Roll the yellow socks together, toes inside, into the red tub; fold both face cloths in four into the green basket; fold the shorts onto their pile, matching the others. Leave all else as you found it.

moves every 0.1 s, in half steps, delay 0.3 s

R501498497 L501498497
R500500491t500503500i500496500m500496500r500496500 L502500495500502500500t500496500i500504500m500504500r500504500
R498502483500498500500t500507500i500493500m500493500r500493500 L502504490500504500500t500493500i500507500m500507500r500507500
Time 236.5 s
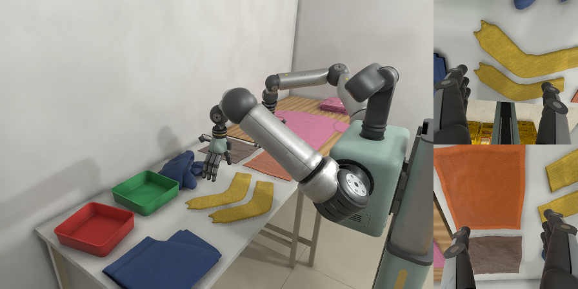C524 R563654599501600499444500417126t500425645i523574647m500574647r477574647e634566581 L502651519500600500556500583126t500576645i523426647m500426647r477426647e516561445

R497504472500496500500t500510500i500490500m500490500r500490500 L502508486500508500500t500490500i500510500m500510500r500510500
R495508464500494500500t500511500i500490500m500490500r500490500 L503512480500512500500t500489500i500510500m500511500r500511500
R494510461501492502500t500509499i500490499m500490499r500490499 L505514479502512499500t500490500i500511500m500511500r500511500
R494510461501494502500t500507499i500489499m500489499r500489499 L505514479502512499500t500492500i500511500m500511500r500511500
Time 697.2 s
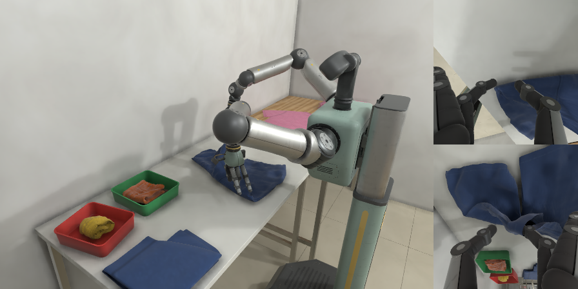C524 R518648606487599490580504440031t500475645i523603629m500523646r477603629e602554624 L516663516501600501457500590031t500525645i523399630m500476646r477397629e511575444

R538496526504500496500 L501488502e504488504
R526496516503498496500m500501500 L502492499
R513496509
R506498504
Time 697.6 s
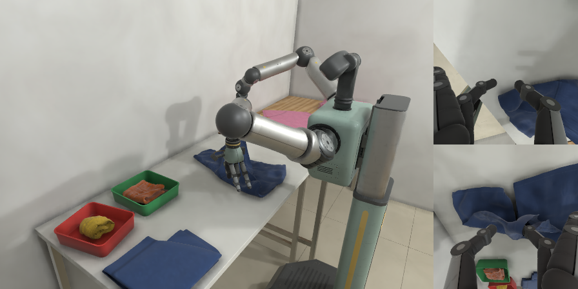C524 R527647613491599494580504440031t500475645i523603629m500523646r477603629e607553628 L515660516500600500457500590031t500525645i523399630m500476646r477397629e512571444

hold
hold
L503498501
Rm500499500
hold
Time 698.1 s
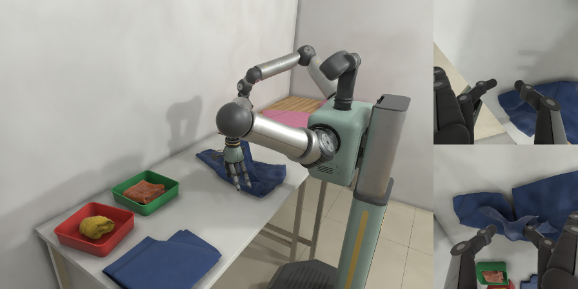C524 R529647615492600495581504441032t500475645i523603629m500524647r477603629e609552628 L515659516501600500457500590031t500525645i523399630m500476646r477397629e513570444

R503498501
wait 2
Rt500503500m500496500
Rt500505500m500495500
Rm500495500
Rt500505500m500494500
Rt500505500m500494500
Rt500505500m500494500
Rt500505500m500494499
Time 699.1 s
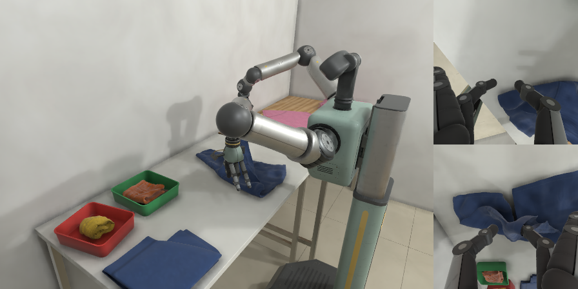C524 R529647615492600495581504441024t500479645i523603629m500520647r477603629e609552628 L515659516501600500457500590031t500525645i523399630m500476646r477397629e513570444

Rt500505500m500494499
Rt500505500m500494499
Rt500505500m500494500
Rt500505500m500495500
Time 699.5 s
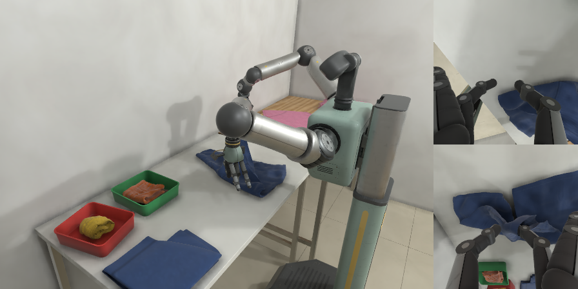C524 R529647615492600495581504441014t500483645i523603629m500514647r477603629e609552628 L515659516501600500457500590031t500525645i523399630m500476646r477397629e513570444

Rt500505500m500495500
Rt500505500m500494499
Rt500505500m500493499
Rt500506500m500492499
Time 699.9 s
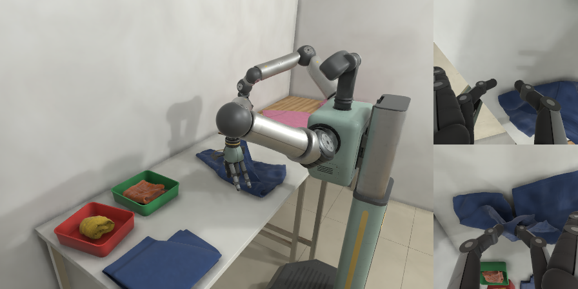C524 R529647615492600495581504441003t500489645i523603629m500509647r477603629e609552628 L515659516501600500457500590031t500525645i523399630m500476646r477397629e513570444

Rt500507499m500497498
Rt500508496m500487494r500499501
Rt500518491i500497503m500473485r500497503
Rt500525485i500494505m500460474r500494505
Rt500527484i500492506m500458472r500492506
Ri500493505m500459472r500493505
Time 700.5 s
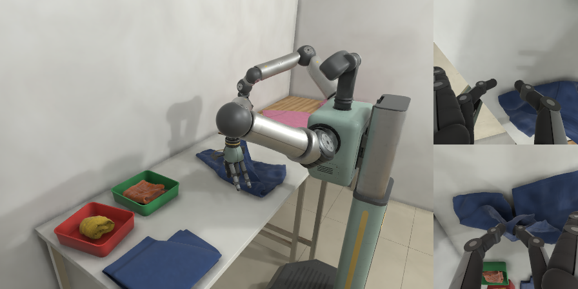C524 R529647615492600495581504441000t500492646i523603629m500509648r477603629e609552628 L515659516501600500457500590031t500525645i523399630m500476646r477397629e513570444

Ri500494505r500494505
Ri500493504r500493504
Ri500493504r500493504
Ri500493504r500496503
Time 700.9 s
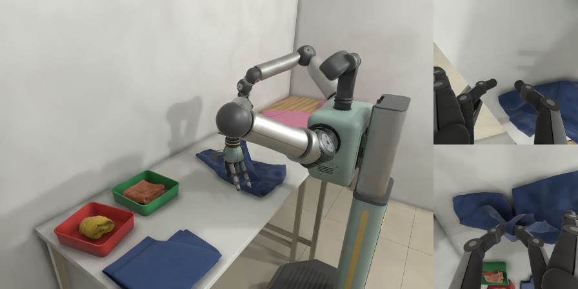C524 R529647615492600495581504441000t500492646i523594636m500508648r477594636e609552628 L515659516501600500457500590031t500525645i523399630m500476646r477397629e513570444

Ri500493504
Ri500493504
Ri500493504
Ri500494503
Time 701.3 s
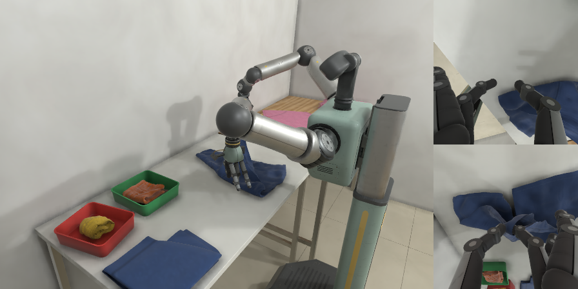C524 R529647615492600495581504441000t500492646i523587640m500508648r477585642e609552628 L515659516501600500457500590031t500525645i523399630m500476646r477397629e513570444

hold
hold
R495496494
R484496486499502503500
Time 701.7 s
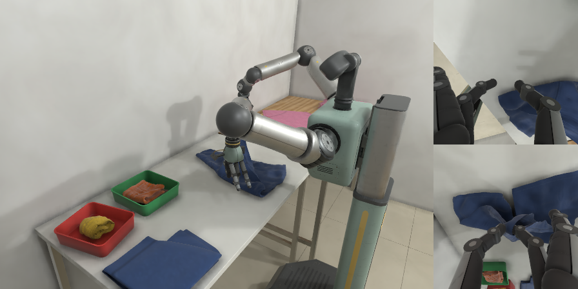C524 R529647615492600495581504441000t500492646i523580644m500508648r477589640e609552628 L515659516501600500457500590031t500525645i523399630m500476646r477397629e513570444

R472496476496502504500
R467498470496500504500
R463496467496500504500
R464496469494500505500
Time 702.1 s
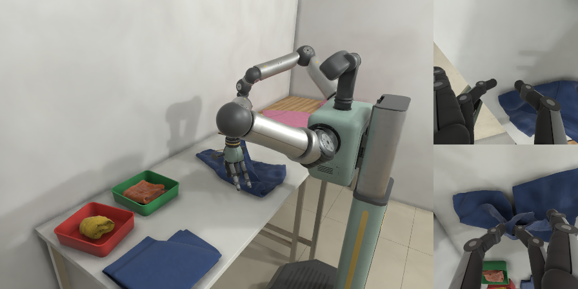C524 R526646613491599494580504440000t500492646i523578645m500508648r477589640e607553627 L515659516500600500457500590031t500525645i523399630m500476646r477397629e513570444

R462496470494500505500
R462496470494500505500
R463496467496500506500
R464496469496500506500
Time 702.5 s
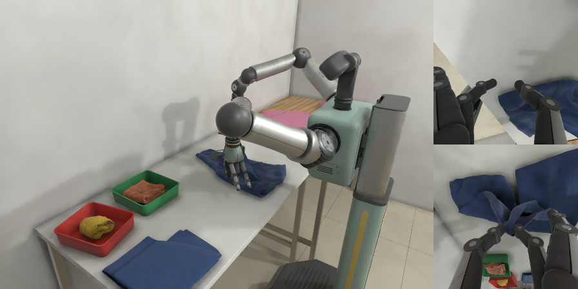C524 R518646605488599490580504440000t500492646i523578645m500508648r477589640e601556624 L515659516500600500457500590031t500525645i523399630m500476646r477397629e513570444

R461498468494500505500
R462500470494502505500
R462502470495502507500
R463504472493500508500
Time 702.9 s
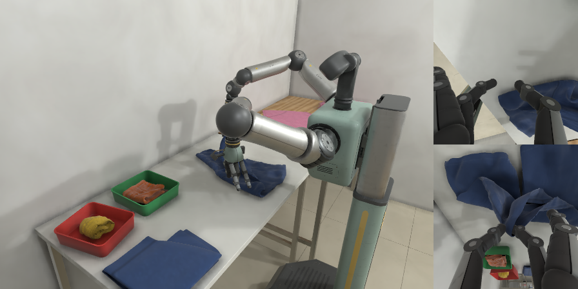C524 R508645598484598487580505440000t500492646i523578645m500508648r477589640e595559621 L515659516500600500457500590031t500525645i523399630m500476646r477397629e513570444

R463506472492500506500
R463508472492502506500
R462510470491502509500
R461510472491500509500
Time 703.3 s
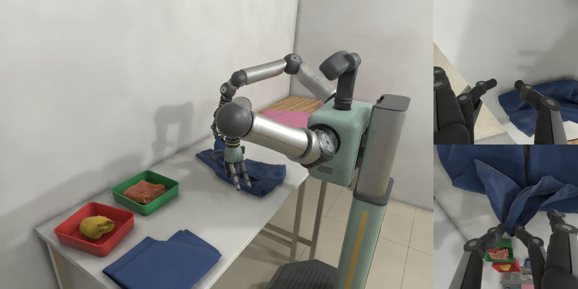C524 R500646592480596483579506439000t500492646i523578645m500508648r477589640e591561619 L515659516500600500457500590031t500525645i523399630m500476646r477397629e513570444

R463510476492500506500
R464510473492500506500
R464510473493502508500
R461510472491502509500
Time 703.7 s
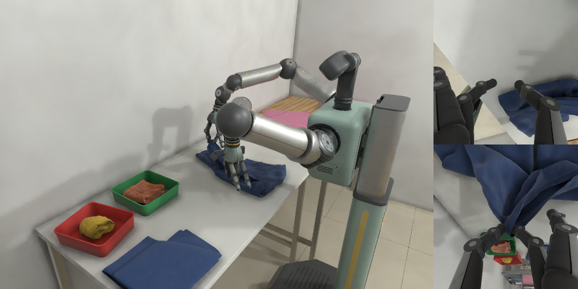C524 R490649585475594476579506438000t500492646i523578645m500508648r477589640e584568616 L515659516500600500457500590031t500525645i523399630m500476646r477397629e513570444

R462512474492502506500
R464516473492500506500
R464518473493500508500
R465520475493500508500
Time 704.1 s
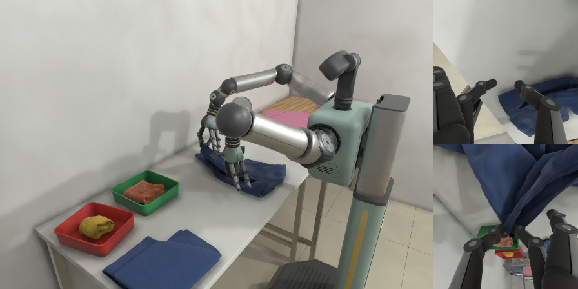C524 R482651580470591472578506437000t500492646i523578645m500508648r477589640e580573614 L515659516500600500457500590031t500525645i523399630m500476646r477397629e513570444

R466522477492502506500
R469526478490502507500
R469528478493500508500
R469528480493500508500
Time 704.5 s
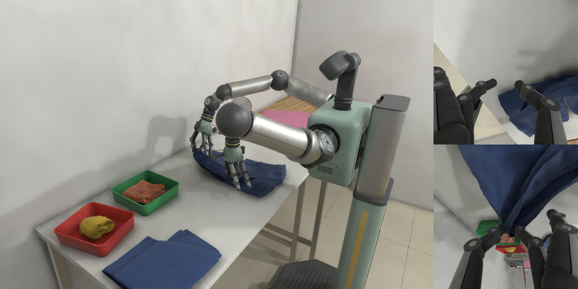C524 R472656573466588466577506437000t500492646i523578645m500508648r477589640e574582609 L515659516500600500457500590031t500525645i523399630m500476646r477397629e513570444

R469530480492500506500
R470530481493500508500
R470532481493502508500
R471532483492502506500
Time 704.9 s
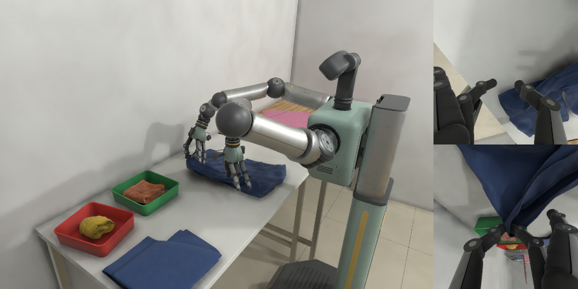C524 R465663568462584461577505436000t500492646i523578645m500508648r477589640e570591605 L515659516500600500457500590031t500525645i523399630m500476646r477397629e513570444

R473536482492500506500
R476536483493500508500
R479534486493500508500
R484530490495500507500
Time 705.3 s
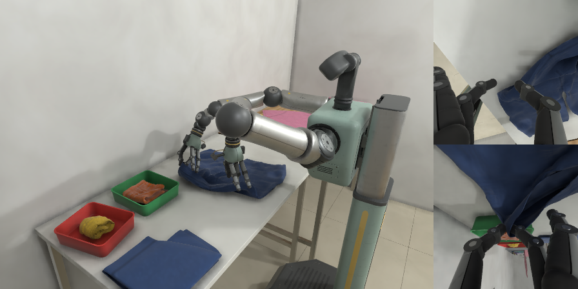C524 R457671564458579456576505435000t500492646i523578645m500508648r477589640e566601599 L515659516500600500457500590031t500525645i523399630m500476646r477397629e513570444

R489526492496500504500
R494518496497500504500
R498508496
hold
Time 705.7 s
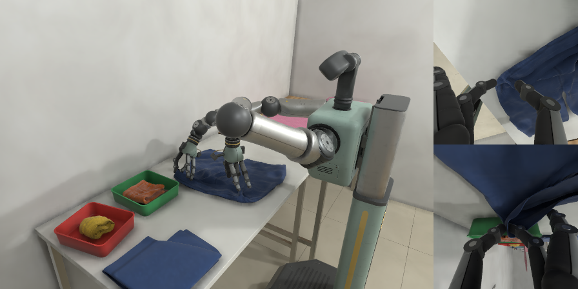C524 R452678561454575453576506436000t500492646i523578645m500508648r477589640e564610593 L515659516500600500457500590031t500525645i523399630m500476646r477397629e513570444

hold
hold
hold
hold
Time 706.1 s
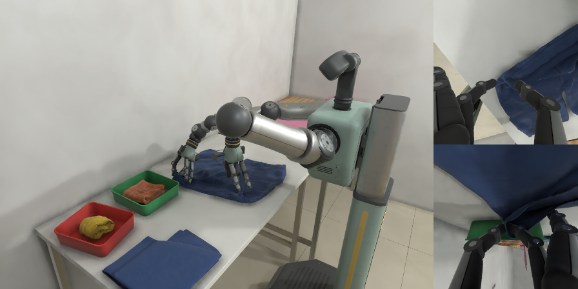C524 R451680560454574452576506436000t500492646i523578645m500508648r477589640e564612591 L515659516501600500457500590031t500525645i523399630m500476646r477397629e513570444

R506498504
hold
R507496501
R506496499
hold
Lt500502500m500498500
L505500502500496500500
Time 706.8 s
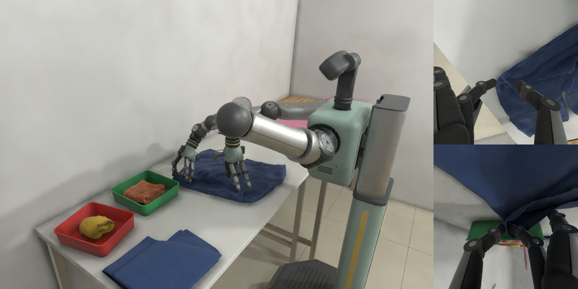C524 R451681561454574452576506436000t500492646i523578645m500508648r477589640e564612592 L515659516501600500457500590031t500525645i523399630m500476646r477397629e513570444

L507502505500492500500
L511506508500488500500
L513510507501484497500
L513510509501482497500
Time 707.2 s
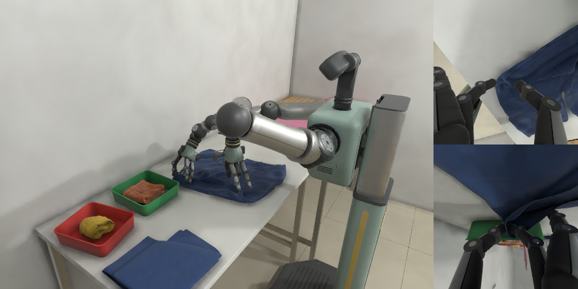C524 R451680561453574452576506436000t500492646i523578645m500508648r477589640e564611592 L515659516501600500455500589034t500526645i523399630m500475646r477397629e513570444

L512508510502484499500
L512508510502484499500
L513510509501484497500
L513510509501484497500
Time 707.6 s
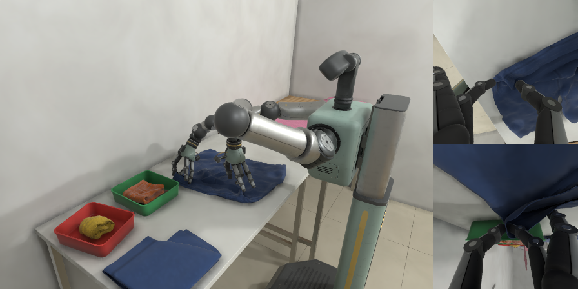C524 R451680561454574452576506436000t500492646i523578645m500508648r477589640e564611592 L517662518502600501445500583035t500527645i523399630m500475646r477397629e511571446

L512508510502482499500
L512508510502482499500
L513510509501484497500
L513510509501484497500
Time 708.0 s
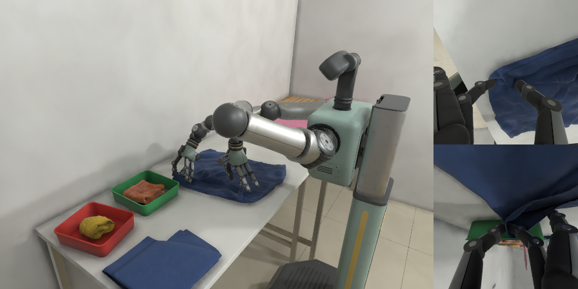C524 R451680561454574452576506436000t500492646i523578645m500508648r477589640e564611592 L519664520503600502435501576035t500527645i523399630m500475646r477397629e510572448

L512510510504484498500
L512510510504484498500
L513508509501484497500e496502511
L513508509501484497500e499496512
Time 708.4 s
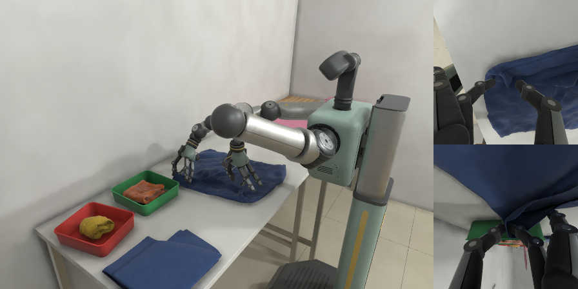C524 R451680561454574452576506436000t500492646i523578645m500508648r477589640e564611592 L521667522505600503426501567035t500527645i523399630m500475646r477397629e509573450

L513510509501482497500e496502509
L512510510502482499500
L512508510502484499500
L513508509501484497500
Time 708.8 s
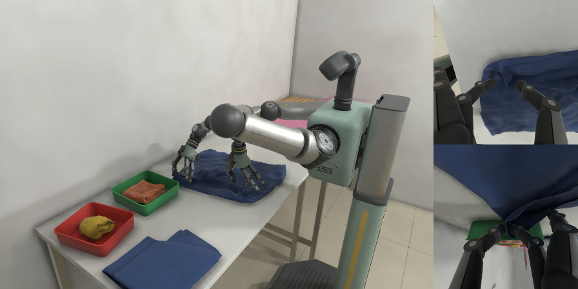C524 R451680561453574452576506436000t500492646i523578645m500508648r477589640e564611592 L524669524506600505417502555035t500527645i523399630m500475646r477397629e508573451

L513508509501484497500
L511508508502486499500
L510508506502488499500
L510506506502490499500
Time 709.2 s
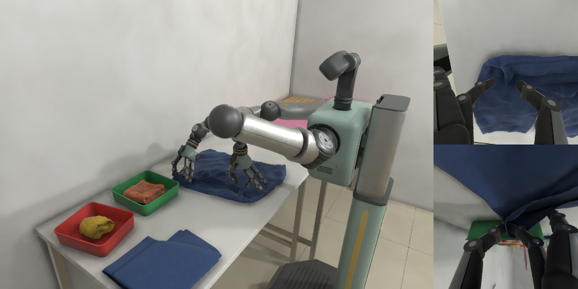C524 R451680561454574452576506436000t500492646i523578645m500508648r477589640e564611592 L526671526507600507411503546035t500527645i523399630m500475646r477397629e507574453

L507504505502492499500
hold
hold
hold
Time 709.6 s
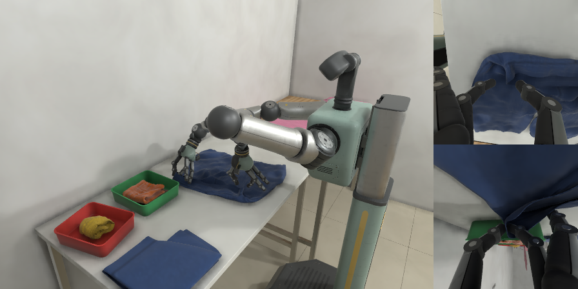C524 R451680561454574452576506436000t500492646i523578645m500508648r477589640e564611592 L528673528507599509407503538035t500527645i523399630m500475646r477397629e506576454

L503510501
L501522502
L499528503
L499528503
L499528503
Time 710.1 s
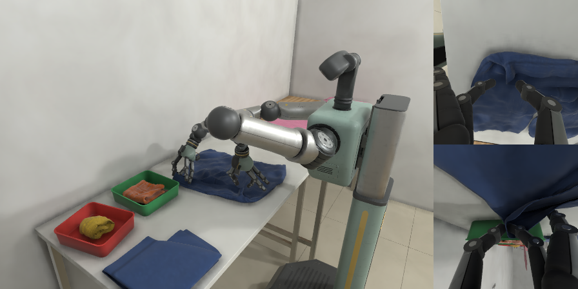C524 R451680560453574452576506436000t500492646i523578645m500508648r477589640e564611592 L528674528507599509407503537035t500527645i523399630m500475646r477397629e506576454

L499526503
L501514502
hold
hold
